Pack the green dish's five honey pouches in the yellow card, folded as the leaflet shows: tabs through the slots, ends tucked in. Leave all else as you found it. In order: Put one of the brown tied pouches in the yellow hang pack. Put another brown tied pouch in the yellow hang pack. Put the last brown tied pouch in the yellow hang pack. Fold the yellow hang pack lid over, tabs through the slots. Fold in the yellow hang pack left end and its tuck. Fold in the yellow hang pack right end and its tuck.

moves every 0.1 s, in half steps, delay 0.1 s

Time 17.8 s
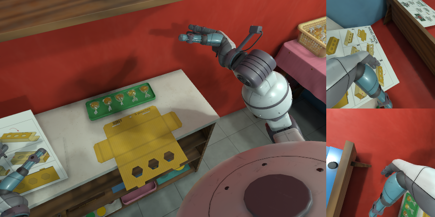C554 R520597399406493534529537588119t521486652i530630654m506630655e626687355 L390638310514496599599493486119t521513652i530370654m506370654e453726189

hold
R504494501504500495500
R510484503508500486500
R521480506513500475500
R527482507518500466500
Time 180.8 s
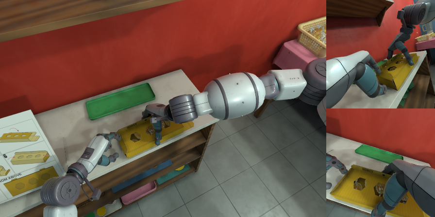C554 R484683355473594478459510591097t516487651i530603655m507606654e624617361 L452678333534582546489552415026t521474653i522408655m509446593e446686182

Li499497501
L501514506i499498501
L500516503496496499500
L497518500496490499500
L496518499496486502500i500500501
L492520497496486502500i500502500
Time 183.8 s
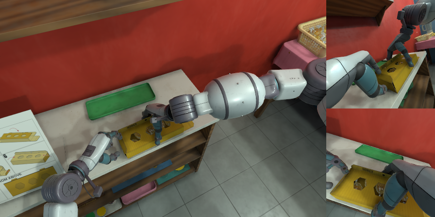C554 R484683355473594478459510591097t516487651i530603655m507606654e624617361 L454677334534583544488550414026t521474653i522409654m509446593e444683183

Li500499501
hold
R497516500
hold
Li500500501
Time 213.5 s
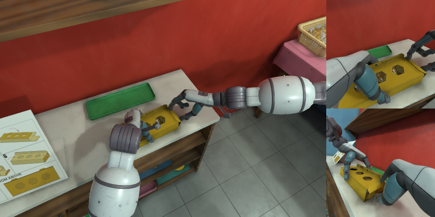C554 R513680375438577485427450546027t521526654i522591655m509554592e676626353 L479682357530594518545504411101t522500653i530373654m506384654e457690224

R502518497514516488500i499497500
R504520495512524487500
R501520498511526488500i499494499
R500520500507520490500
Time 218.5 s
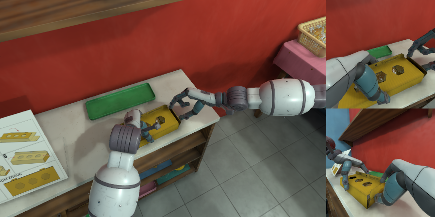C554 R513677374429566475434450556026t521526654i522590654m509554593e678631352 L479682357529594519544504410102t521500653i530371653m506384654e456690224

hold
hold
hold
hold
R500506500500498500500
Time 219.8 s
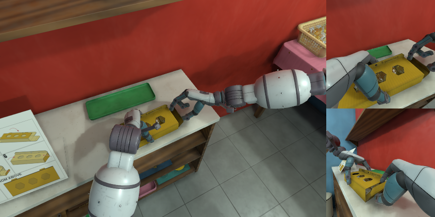C554 R514681375432566469429450549027t521526653i522591654m509554593e668612356 L479682357530594519544504410102t522500653i530371653m506384654e457690224

R505514504498504499500
R500514500498510499500
R500514497500512497500 Lt499476501m501511500
R500512497500508497500i499498500
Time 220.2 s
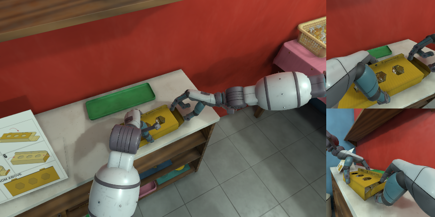C554 R515682376430566471431450552027t521526653i523592655m509554593e672617355 L479682357529594519544504410102t521500653i529371653m506384654e457690224

Ri499497500
R497506500i500498500
Ri500500501
Rt500499500i500501500
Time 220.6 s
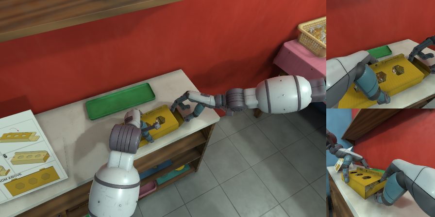C554 R515684375431566472431450553026t522526653i522590655m509554593e673620354 L479682357530594518544504410102t521500653i530371654m506384655e456690224

R499498502500498500500
R499492504504490498500
R500484507507484498500
R501478506509488494500
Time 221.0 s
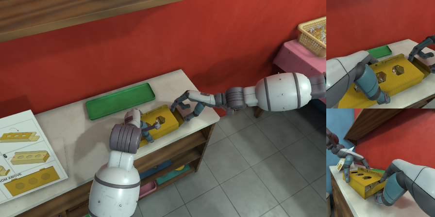C554 R515682376433567470428449548026t521525653i522590655m509554593e669611356 L479682357530594518544504410102t521500653i530371654m506385655e456690224

R502480501509498492500
R501484498508506493500
R501490496506510495500
R499496494504512495500
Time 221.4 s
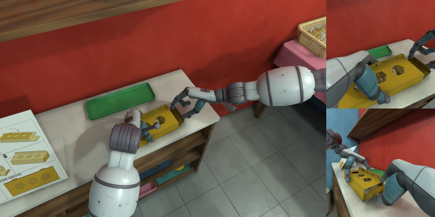C554 R515679376435572475427450546027t521525653i522590655m509554593e671611355 L479682357530594518544504410102t521500653i530371654m506384655e457690224

R501494496502514497500
R498496493504512498500e541614479
R500500493503512500500
R504498501503514500500t500501500e528602473
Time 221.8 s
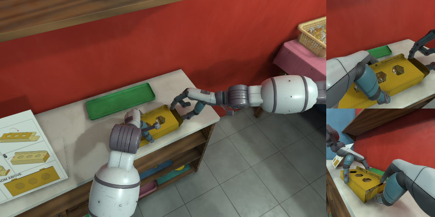C554 R515678375435574482429451550027t521525653i522590655m509554593e677625352 L479682357530594518544504410102t521500653i530371654m506384655e456690224

R508500503501512498500
R504500501503512500500
R500498500503512500500
R502502501503510500500
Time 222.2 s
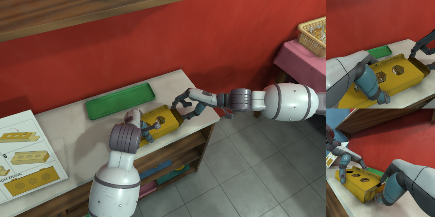C554 R516678375435575489434451557026t521526653i522590655m509554593e682644347 L479682357530594518544504410102t521500653i530371654m506384655e456690224

hold
hold
hold
hold
R500502497498514499500t500499500
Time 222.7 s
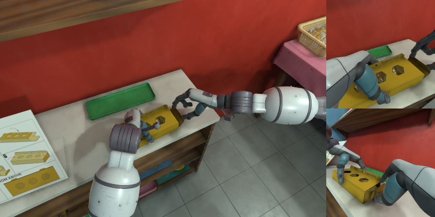C554 R516678375435575491435450558026t521526653i522590655m509554593e682646347 L479682357530594518544504410102t521500653i530371654m506384655e456690224

R501504496500526500500
R501506496500520500500
R500504500
R497504500500498500500
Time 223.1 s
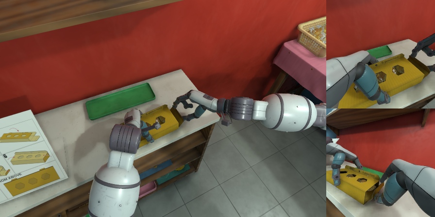C554 R517678375434575499442450565027t521525653i522590655m509554593e682656343 L479682357530594518544504410102t521500653i530371654m506384655e457690224

R496508499500492500500
R494508501500486500500
R493506502500484500500t501501500
R493506502499484502500i500499500
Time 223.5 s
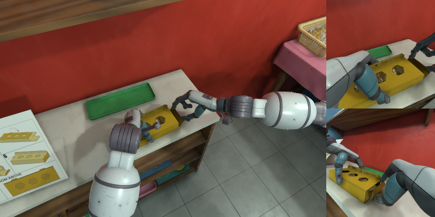C554 R516679375434575495438450561027t520525653i522591655m509554593e682653345 L479682357530594518544504410102t521500653i530371654m506384655e457690224

R493506502499486502500t502501500
hold
Ri499498500
R497504500498500499500
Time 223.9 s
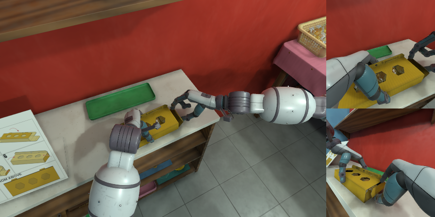C554 R515680375434575489434450556027t521525653i522591655m509554593e681646347 L479682357530594518544504410102t521500653i530371654m506384655e456690224

Rt502502500
hold
Rt503502500 Lt500475500m500511500
Ri500498500
hold
R497506500500498500500t503503500
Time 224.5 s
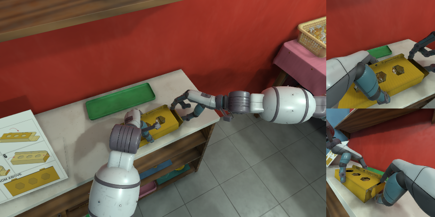C554 R515680375434575489434450555027t521525653i522591655m509554593e681645347 L479682357530594518544504410102t521500653i530371654m506384655e457690224

R496508499
R494510498
R492512497498502499500i499497500
R494514495498508499500i499497499
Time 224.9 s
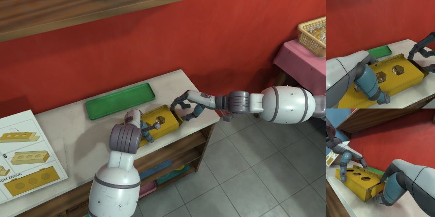C554 R515680374434575489433449554027t521525653i522591655m509554593e680646348 L479682357529594519544504410102t521500653i530371654m506384655e457690224

R496514495498516499500t504503500
R498514496498522499500
R496516495498524499500i500496499
R496516495498522499500t506502500
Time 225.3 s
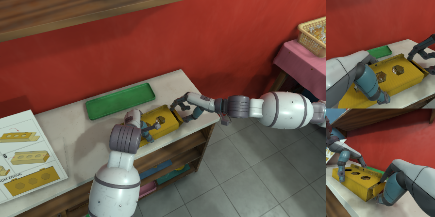C554 R514682374434575495439450561027t519526653i522592655m509554593e680658343 L479682357529594519544504410102t521500653i530371654m506384655e457690224

R495512496500518500500t507503500i499495500
R497506498500512500500i499495500
Rt509503500
hold
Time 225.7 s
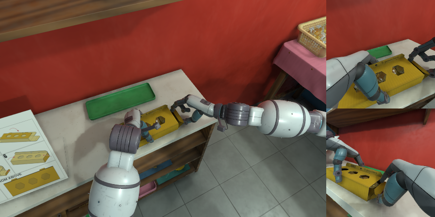C554 R514683373434575501444450566027t518526653i522591655m509554593e679663341 L479682357530594518544504410102t520500653i530371654m506384655e456690224

Rt510503500
Rt511503500 Lt502476501
R497506500498508499500
R494504498501518496500t511503501
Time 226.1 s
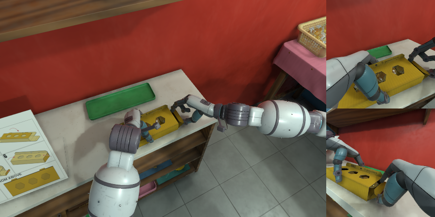C554 R514683373434575501444450566026t519525653i523590655m509554593e679663341 L479682357530594518544504410102t520500653i530371654m506384655e456690224

R492504494502526494500t512503501i498496499
R490504493504532491500e463546492 Lt504476501
R488504493506534489500t515505501
R487504498507534488500
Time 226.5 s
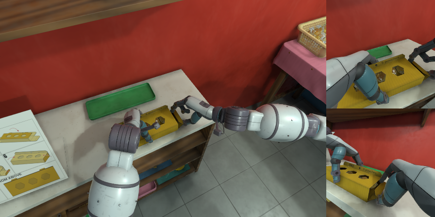C554 R514683372437577509449450570028t516524653i524589655m509554593e676668340 L478682357530594518544503410102t517499653i530370653m506383655e456689224

R487504498505532486500t519508500 Lt508477501
R486502499506528485500i496498499
R487498500504526485500t522510500i495499499 Lt510477501i499509503m500514500
R490496507501522488500t524512500
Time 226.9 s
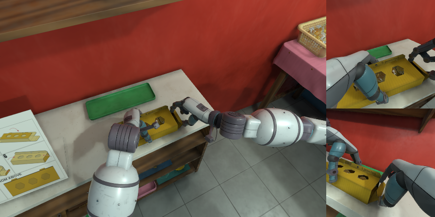C554 R513681371447581524453448572030t511521653i525589654m509554593e668671342 L478682357530594517543503410102t517499653i530369653m506382655e456689224

R493494512t525513499i495498499
R498494513495510496500t526514499i494497499 Lt510477501i498511504
R500494513492506497500t526516498i494495499
R495486506494502498500t517513498i496495500 Lm500510499
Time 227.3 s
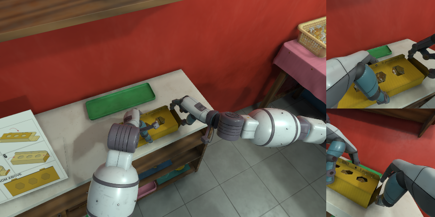C554 R513679373450582528454448572029t525524653i522592654m509554593e666671343 L478682357530594517543503410104t521500653i530368653m506384655e456689224

R495482504496500499500t515513498e494482511
R493482500494500501500t514513498
R488486499494502501500t513513498
R485492496
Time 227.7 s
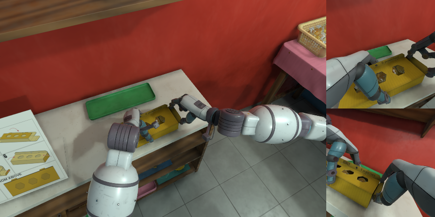C554 R512677373450583525450449570026t528526654i522590655m509554593e667667344 L478682357530594517543503410104t522501653i529368653m506385655e456689224

R485494494t511512498i496496499 Lt504474500i500511503
R486494495t510511498
Rt510511498
R491496498t509511498
